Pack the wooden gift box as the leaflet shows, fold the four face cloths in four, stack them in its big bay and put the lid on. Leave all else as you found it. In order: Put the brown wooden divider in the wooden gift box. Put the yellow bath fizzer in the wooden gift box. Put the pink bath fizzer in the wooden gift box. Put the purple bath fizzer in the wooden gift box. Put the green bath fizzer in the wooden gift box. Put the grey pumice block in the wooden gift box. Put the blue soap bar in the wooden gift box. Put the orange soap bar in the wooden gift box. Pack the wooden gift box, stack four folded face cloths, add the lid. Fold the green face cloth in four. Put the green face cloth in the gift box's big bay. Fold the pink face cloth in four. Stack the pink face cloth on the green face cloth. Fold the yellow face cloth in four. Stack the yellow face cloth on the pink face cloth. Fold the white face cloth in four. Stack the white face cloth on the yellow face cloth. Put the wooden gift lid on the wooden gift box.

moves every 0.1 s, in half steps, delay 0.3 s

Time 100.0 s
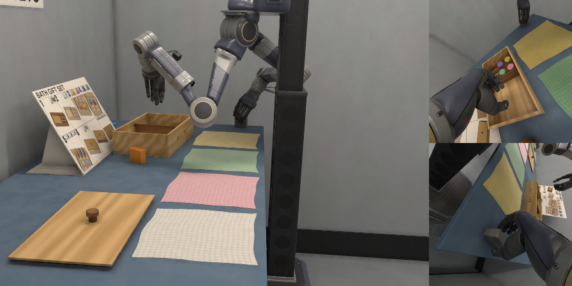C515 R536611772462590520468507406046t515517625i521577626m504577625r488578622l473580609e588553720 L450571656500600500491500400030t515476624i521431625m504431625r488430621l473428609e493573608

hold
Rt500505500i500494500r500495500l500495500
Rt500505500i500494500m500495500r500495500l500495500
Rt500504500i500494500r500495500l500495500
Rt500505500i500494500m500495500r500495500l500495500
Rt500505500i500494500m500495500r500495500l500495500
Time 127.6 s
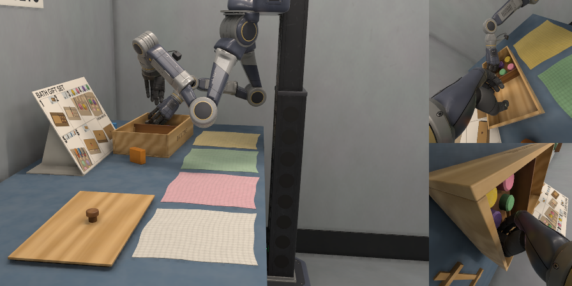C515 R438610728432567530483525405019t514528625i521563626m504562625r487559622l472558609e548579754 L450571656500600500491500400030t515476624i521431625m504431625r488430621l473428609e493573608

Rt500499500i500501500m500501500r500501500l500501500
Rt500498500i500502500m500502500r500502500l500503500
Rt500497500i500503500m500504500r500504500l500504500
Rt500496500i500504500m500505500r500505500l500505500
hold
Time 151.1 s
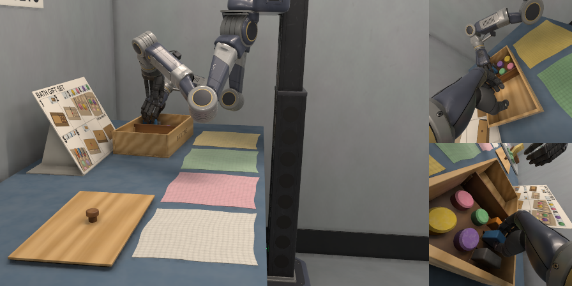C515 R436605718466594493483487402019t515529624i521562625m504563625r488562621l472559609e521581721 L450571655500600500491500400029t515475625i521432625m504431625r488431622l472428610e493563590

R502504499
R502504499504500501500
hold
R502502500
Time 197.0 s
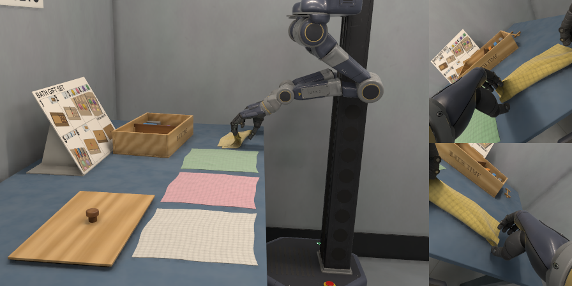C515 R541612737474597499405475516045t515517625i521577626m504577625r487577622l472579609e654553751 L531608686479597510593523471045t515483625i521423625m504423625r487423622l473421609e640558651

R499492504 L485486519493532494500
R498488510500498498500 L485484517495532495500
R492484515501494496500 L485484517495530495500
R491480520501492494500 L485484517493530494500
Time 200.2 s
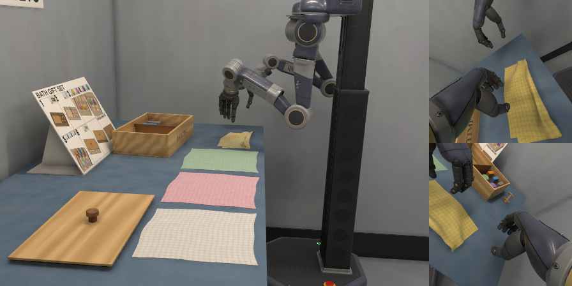C515 R533592756491600499401491491045t515517625i521577626m504577625r487577622l472579609e635570771 L521596706500600500508500400045t515483625i521423625m504423625r487423622l473421609e580583653

L505512503500506500500t500501500r500499500
L508524510502514500500
L513536516502522500500
L516546519502526500500
L514548518502524500500
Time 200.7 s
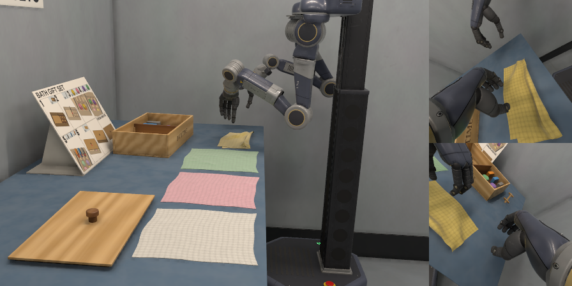C515 R533591756491600499401491491045t515517625i521577626m504577625r487577622l472579609e635570771 L521598706500600500505500400045t515483625i521423625m504423625r487423622l473421609e580583653

L511544513502518500500
L507540506502510500500
L504536501
L502532500
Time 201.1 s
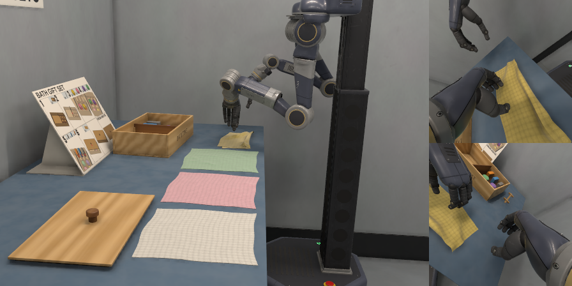C515 R533591756491600499401491491045t515517625i521577626m504577625r487577622l472579609e635570771 L524607710500600501487501401045t515483625i521423625m504423625r487422622l473421609e581583653

L500528498500500500500
L500520498
L500514500
L500510500
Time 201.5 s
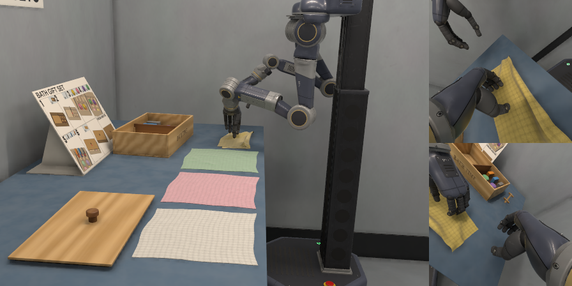C515 R533591756491600499401491491045t515517625i521577626m504577625r487577622l472579609e635570771 L525615711500600502484502401045t515483625i521423625m504423625r487422622l473421609e583583652

hold
hold
L500502500
hold
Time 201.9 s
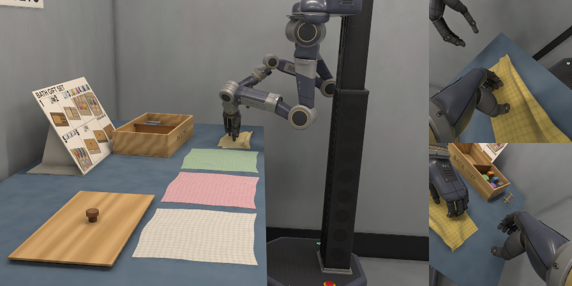C515 R533591756491600499401491491045t515517625i521577626m504577625r487577622l472579609e635570771 L525617711500600502484502401045t515483625i521423625m504423625r487422622l473421609e583583652

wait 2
Lt500494500i500505500m500505500r500505500l500505500
hold
Li500505500m500505500r500505500l500505500
L502502499t500495500i500505500m500505500r500505500l500505500
Lt500495500i500505500m500505500r500505500l500505500
Lt500495500i500505500m500505500r500505500l500505500
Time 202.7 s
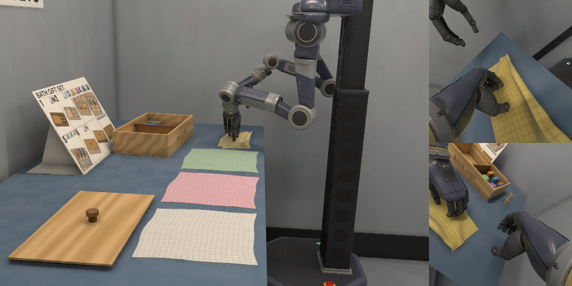C515 R533591756491600499401491491045t515517625i521577626m504577625r487577622l472579609e635570771 L525618711500600502484502401038t515480625i521427625m504426625r487426622l473424609e583583652

Lt500495500i500505500m500505500r500505500l500505500
Lt500495500i500505500m500505500r500505500l500505500
Lt500495500i500505500m500505500r500505500l500505500
Lt500495500i500505500m500505500r500505500l500505500
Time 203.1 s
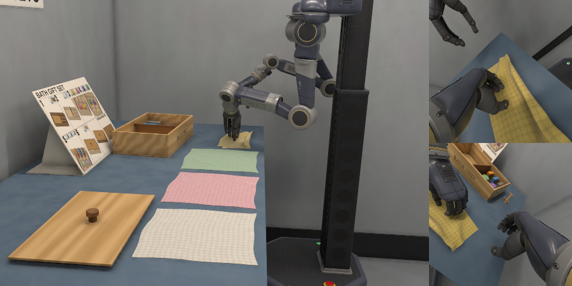C515 R533591756491600499401491491045t515517625i521577626m504577625r487577622l472579609e635570771 L525618711500600502484502401027t515474625i521433625m504432625r487432622l473430609e583583652

Lt500495500i500505500m500505500r500505500l500505500
Lt500495500i500506500m500505500r500505500l500505500
Lt500494500i500506500m500505500r500505500l500505500
Lt500494500i500506500m500505500r500506500l500505500
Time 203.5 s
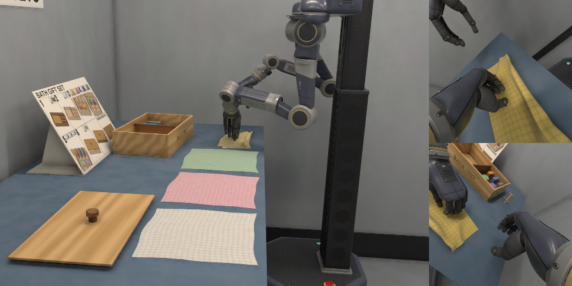C515 R533591756491600499401491491045t515517625i521577626m504577625r487577622l472579609e635570771 L525618711500600502484502401015t515468625i521439626m504438625r487438622l473436609e583583652

Lt499494500i500506500m500505500r500506500l500505500
Lt499494500i500506499m500505500r500506500l500505500
Lt500490497i500506498m500503499r500503500l500503500
Lt502481493i499510496m501505498
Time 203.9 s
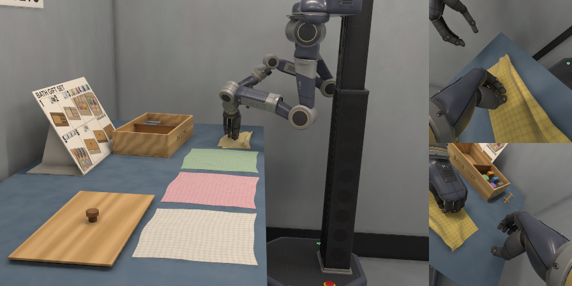C515 R533591756491600499401491491045t515517625i521577626m504577625r487577622l472579609e635570771 L525618711500600502484502401002t516462625i521445626m504445625r487444622l473443609e583583652

Lt501490496i500505498m500502499
Lt501497499i500504499m500501500
Lt501498499i500503499
hold
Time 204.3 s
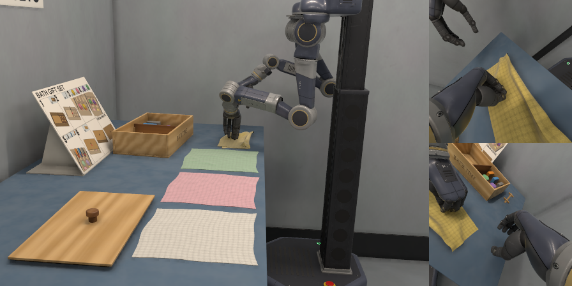C515 R533591756491600499401491491045t515517625i521577626m504577625r487577622l472579609e635570771 L525618711500600502484502401000t514456624i521448626m504449625r487449622l473447609e583583652

Lt501497499m500500499
hold
Lt501496499
Lt501495498
Lt500501499i500498500m500496501r500495500l499496501
Lt500514500i501486501m500487501r500485501l498489501
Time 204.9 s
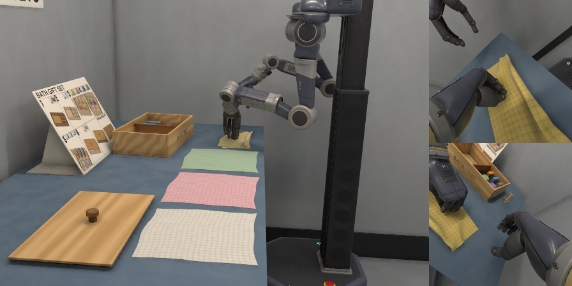C515 R533591756491600499401491491045t515517625i521577626m504577625r487577622l472579609e635570771 L525618711500600502484502401000t514457624i522448626m504449625r487449622l473447609e583583652

Lt500525501i501479501m500476501r500474501l499477500
Lt500524501i499479500m500481500r500480500l500479499
Lt501515500i499486499m500486500l501486499
Lr500496499l501493499
hold
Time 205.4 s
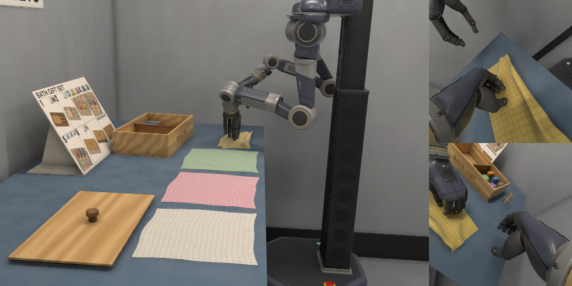C515 R533591756491600499401491491045t515517625i521577626m504577625r487577622l472579609e635570771 L525618711500600502484502401027t514474625i522433627m504431626r487430623l471431610e583583652

Lt500501500
hold
hold
L500500500
hold
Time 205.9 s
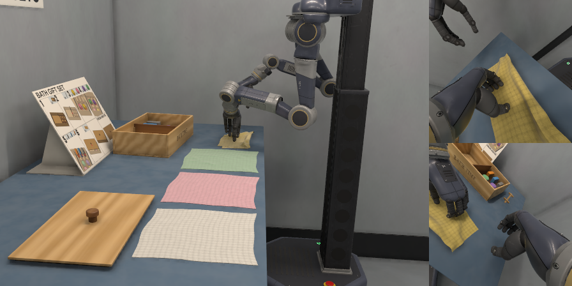C515 R533591756491600499401491491045t515517625i521577626m504577625r487577622l472579609e635570771 L525618711500600502484502401046t515484625i521423626m504422626r487423622l472420609e583583652

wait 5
L500500500
hold
hold
L502500499
hold
hold
hold
hold
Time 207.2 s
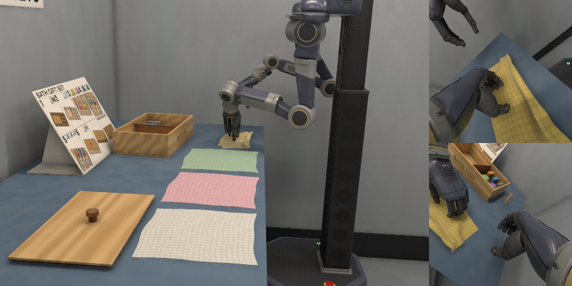C515 R533591756491600499401491491045t515517625i521577626m504577625r487577622l472579609e635570771 L525617711500600502484502401047t515484625i521423626m504422626r487423622l472420609e583583652

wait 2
L500502500
L500504500
L500506500
L500508500
hold
L502506499
hold
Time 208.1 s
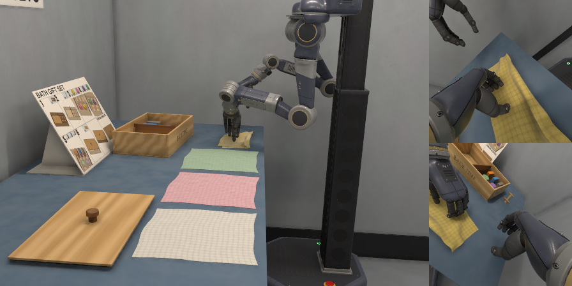C515 R533591756491600499401491491045t515517625i521577626m504577625r487577622l472579609e635570771 L525618711500600502484502401047t515484625i521423626m504422626r487423622l472420609e583583652

hold
hold
Lt500499500
Li500500499
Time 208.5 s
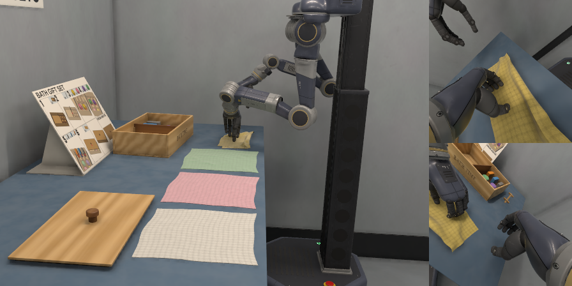C515 R533591756491600499401491491045t515517625i521577626m504577625r487577622l472579609e635570771 L525618711500600502484502401046t515484625i521423625m504422626r487423622l472420609e583583652

Lm501501499
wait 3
Lt500495500i500504501m499504501r500506500l500506500
hold
Li500504500m500504500r500506500
Lt500494500i500506500m500505500r500506500l500505500
Li500506500m500505500r500506500l500505500
Lt500494500i500505500m500505500r500506500l500505500
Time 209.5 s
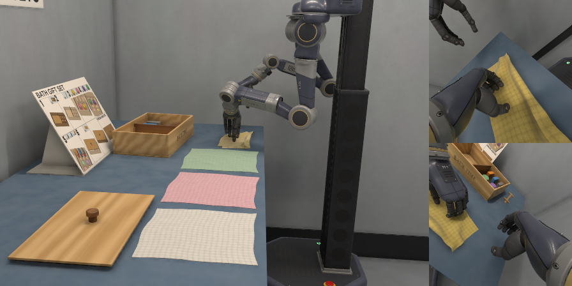C515 R533591756491600499401491491045t515517625i521577626m504577625r487577622l472579609e635570771 L525618711500600502484502401042t515483625i521425626m504426626r487428622l473425609e583583652

Lt500498500i500506500m500505500r500506500l500505500
Li500507500m500505500r500506500l500505500
Li500506500m500505500r500506500l500505500
Li500507499m500505500r500506500l500505500
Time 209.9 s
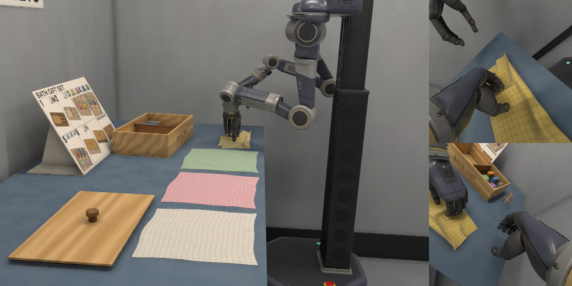C515 R533591756491600499401491491045t515517625i521577626m504577625r487577622l472579609e635570771 L525618711500600502485502401035t515482625i521431626m504432625r487435622l473431609e583583652

Li500508499m500505500r500506500l500505500
Lm500505500r500506500l500505500
L500506500i500505500m500505500r500506499l500505500
Li500505500m500505500r500506499l500505500
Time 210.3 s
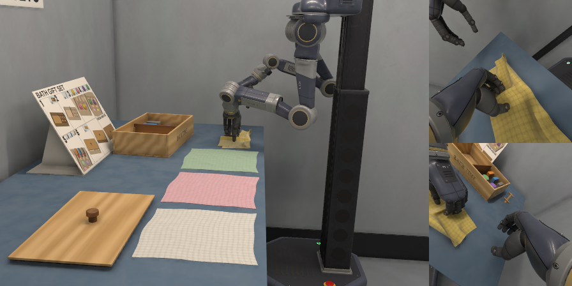C515 R533591756491600499401491491045t515517625i521577626m504577625r487577622l472579609e635570771 L525618711500600502484502401029t514482625i521438626m504438625r487442622l473437609e583583652

Li500505500m500505500r500506500l500505500
Li500506500m500506500l500505500
Li500506499m500506499l500505500
Li500507498m500506499l500505500
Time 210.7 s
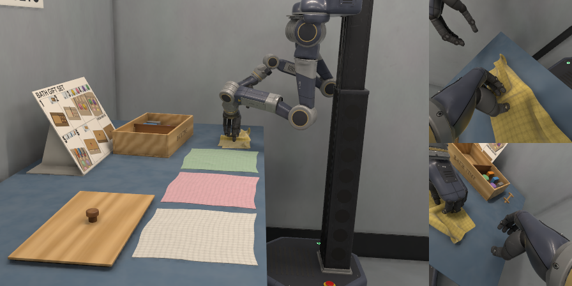C515 R533591756491600499401491491045t515517625i521577626m504577625r487577622l472579609e635570771 L525618711500600502484502401023t515482625i521444626m504444626r487450621l473443609e583583652

Lt500490499i499503499m500501500l500504500
Lt501476495i499507497m500503498
Lt503463489i498514494m501506496
Lt504462485i498518492m501509495
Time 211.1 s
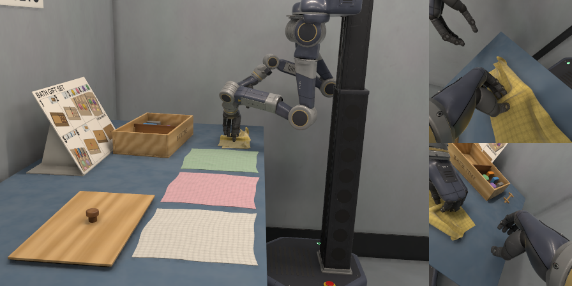C515 R533591756491600499401491491045t515517625i521577626m504577625r487577622l472579609e635570771 L525618711500600502485502401015t515482625i521451625m504451625r487453622l472449609e583583652

hold
Lt504468486i498518491m501509496
Lt504466485m501509496
hold
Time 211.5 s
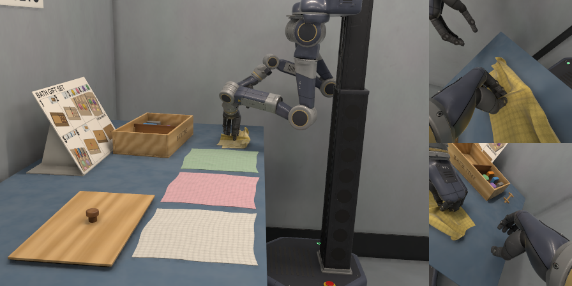C515 R533591756491600499401491491045t515517625i521577626m504577625r487577622l472579609e635570771 L525618711500600502484502401000t515468623i521454624m504453624r487453622l472451609e583583652

hold
Lt505465485
hold
hold
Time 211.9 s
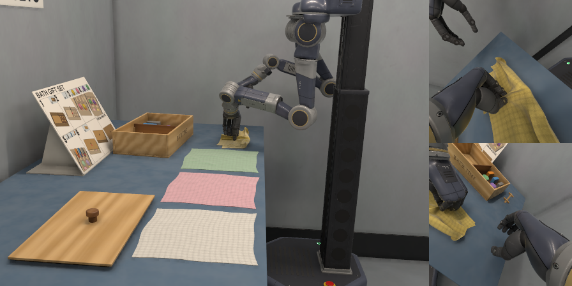C515 R533591756491600499401491491045t515517625i521577626m504577625r487577622l472579609e635570771 L525618711500600502484502401000t515468624i521454624m503454624r487453622l472451609e583583652

hold
L502502500
L502498500
L502492500
L500486500t504465484
L500480500
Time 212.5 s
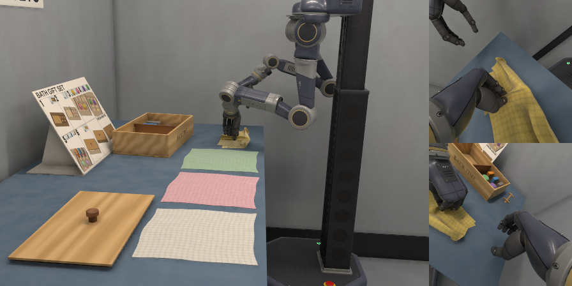C515 R533591756491600499401491491045t515517625i521577626m504577625r487577622l472579609e635570771 L525618711500600502484502401000t515467624i521453624m503454625r487453622l472451609e583583652

L500474500
L500472500
L500472500
L502470499
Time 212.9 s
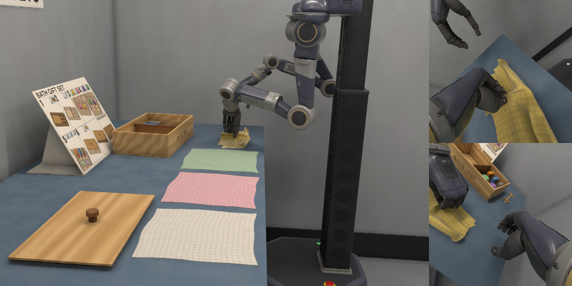C515 R533591756491600499401491491045t515517625i521577626m504577625r487577622l472579609e635570771 L525614711500600502484502401000t515467624i521453625m503454625r487453622l472451609e583583652

L502472499
L500478500
L500484500
hold
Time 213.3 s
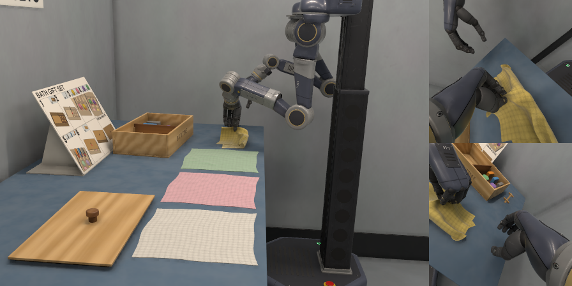C515 R533591756491600499401491491045t515517625i521577626m504577625r487577622l472579609e635570771 L525607711500600502484502401000t515467624i521453625m503454625r487453622l472451609e581583653

hold
hold
L500500500
hold
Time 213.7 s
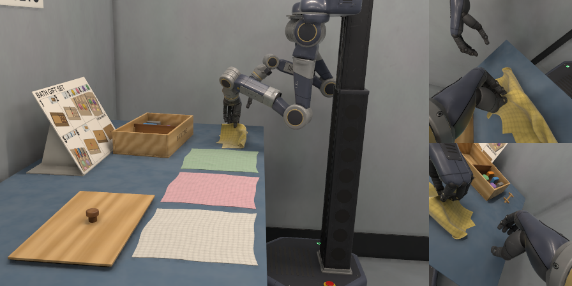C515 R533591756491600499401491491045t515517625i521577626m504577625r487577622l472579609e635570771 L525604711500600502484502401000t515467624i521453625m503454625r487453622l472451609e579583653

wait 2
L500504498
L500510498
L502518499
L502526500
L500532500
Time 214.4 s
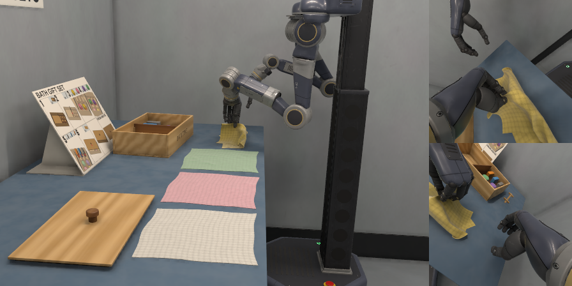C515 R533591756491600499401491491045t515517625i521577626m504577625r487577622l472579609e635570771 L525604711500600502484502401000t515467624i521453625m503454625r487453622l472451609e579583653

L500536500
L500536498
L502532499
L502528500
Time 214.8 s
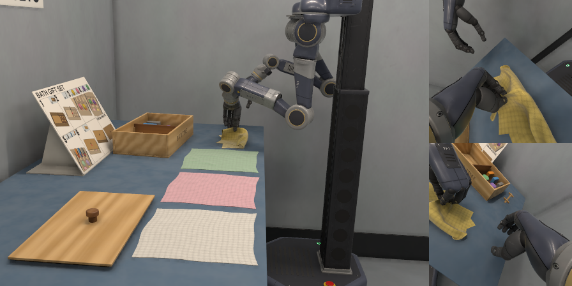C515 R533591756491600499401491491045t515517625i521577626m504577625r487577622l472579609e635570771 L525609711500600502484502401000t515467624i521453625m503454625r487453622l472451609e581583652

L500520500
L500514500
L500510500
L502510499
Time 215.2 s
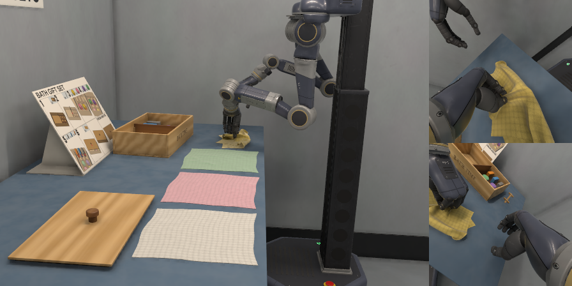C515 R533591756491600499401491491045t515517625i521577626m504577625r487577622l472579609e635570771 L525616711500600502484502401000t515467624i521453625m503454625r487453622l472451609e583583652

hold
hold
hold
hold
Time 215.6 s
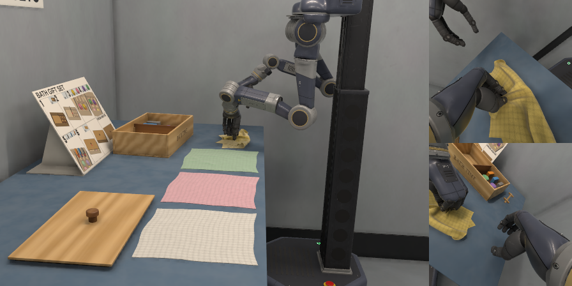C515 R533591756491600499401491491045t515517625i521577626m504577625r487577622l472579609e635570771 L525618711500600502484502401000t515467624i521452625m503454624r487453622l472451609e583583652

hold
Lt503472489i498513494m502503498r500495501l498496501
Lt501498501i501486503m499482504r498477505l495481503
Lt500529503i500460504m498454504r499452502l496459500
Lt501543501i499447500m500450501r500455500l500457495
Lt500543498i499449496m503455498r502465496
Lt500533493i495463489m504469495r503480495l502487495
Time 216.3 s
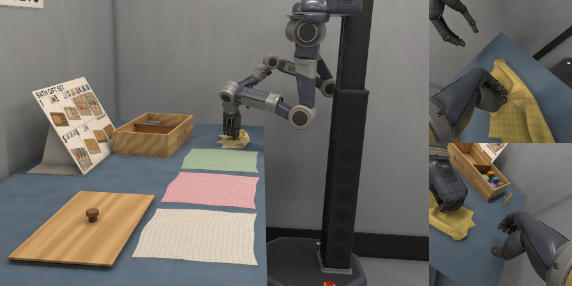C515 R533591756491600499401491491045t515517625i521577626m504577625r487577622l472579609e635570771 L525618711500600502484502401000t515463623i525451625m503450626r487446624l470445611e583583652

Lt501527492i496482494m504475493r501490497l503491496
Lt501520493i499499500m502483494r500497499l502494497
Li502506502m500495498
Lt500495502i502507503m498508503r500502500
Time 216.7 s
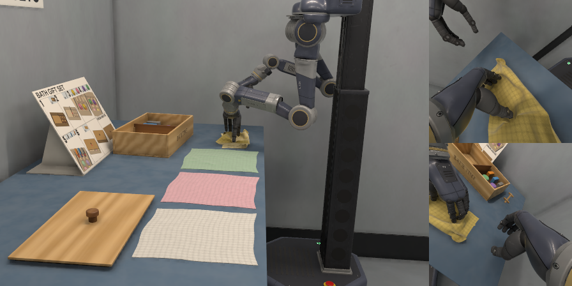C515 R533591756491600499401491491045t515517625i521577626m504577625r487577622l472579609e635570771 L525618711500600502484502401096t515510624i520391623m505394625r488395622l470402606e583583652

Lt499490504m498512505r500501500
Lt499489504m498510503
Lm499505502
Lt500496501r500503500l500502501
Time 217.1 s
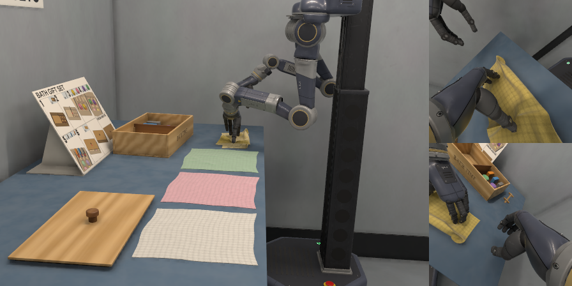C515 R533591756491600499401491491045t515517625i521577626m504577625r487577622l472579609e635570771 L525618711500600502484502401096t516522619i521394624m506386622r488395622l472397603e584583651

Lt500490503i500506502m500506501r500508500l500505503
Lt500488503i499507502
Lt500492502i500505501
L500504500i500501500
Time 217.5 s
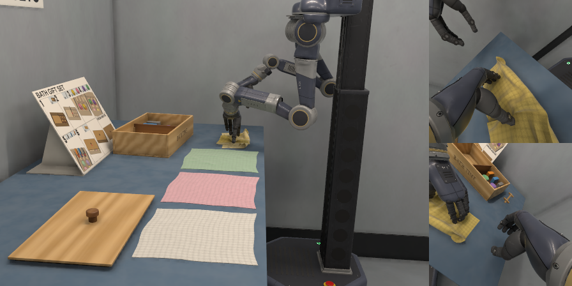C515 R533591756491600499401491491045t515517625i521577626m504577625r487577622l472579609e635570771 L525618711500600502484502401096t515511623i521396625m504394625r488397621l472398604e584583651

Lt500497501r500501500l500502501
Lt500498501r500502500
Lt500496501i500501500m500502500
L500498500t500485502i500507501m500505500
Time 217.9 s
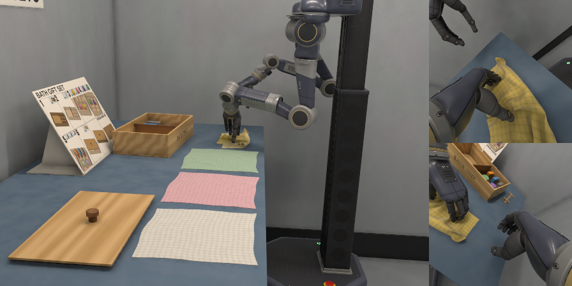C515 R533591756491600499401491491045t515517625i521577626m504577625r487577622l472579609e635570771 L525618711500600502484502401091t515506625i521402626m504398625r488403621l472402606e583583652

L500490500t501471502i499513502m500509500
L502480500t501464500i499517501m500510500
L502472500t501472497i500515500m500509500r500502500l500502501
L500470498500498500500t501482496i500511499m500507500r500504500l500503501
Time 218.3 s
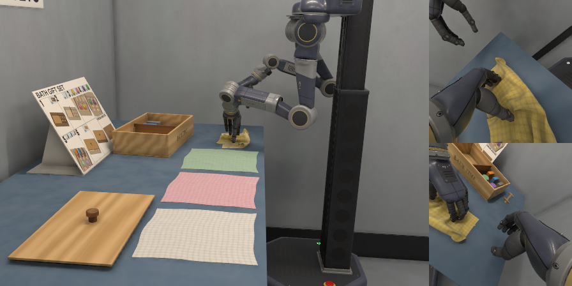C515 R533591756491600499401491491045t515517625i521577626m504577625r487577622l472579609e635570771 L525618711500600502484502401086t515503626i521404626m504400625r488404621l472404606e583583652

L501472494500492500500t501482491i500520495m500522498r500511500l500510503
L502478486500482500500t499517500i500501498m500511500r500515500l500514502
L505484479500474500500t498529502i501488499m500499500r500506500l500505501
L506488477502468500500
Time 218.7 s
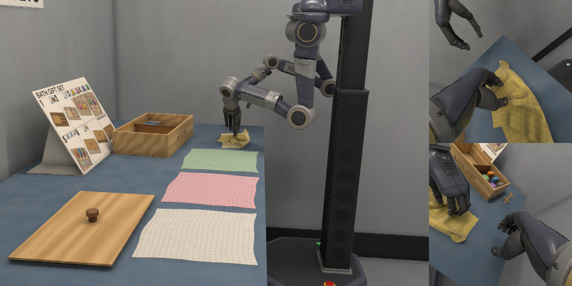C515 R533591756491600499401491491045t515517625i521577626m504577625r487577622l472579609e635570771 L525612711500600502485502401034t516466624i521422627m504412625r488406621l472406607e582583652

L504488476502466500500
L505488474500466500500
L505490474500464500500
L504490476500464500500
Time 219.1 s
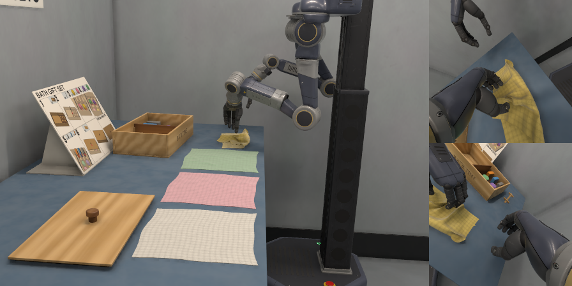C515 R533591756491600499401491491045t515517625i521577626m504577625r487577622l472579609e635570771 L525608707499600502504502400052t515486625i521418625m504418625r488417621l472414609e588583650

L504488476500466500500
L505488474500466500500
L505490474500466500500
L506490477500466502500
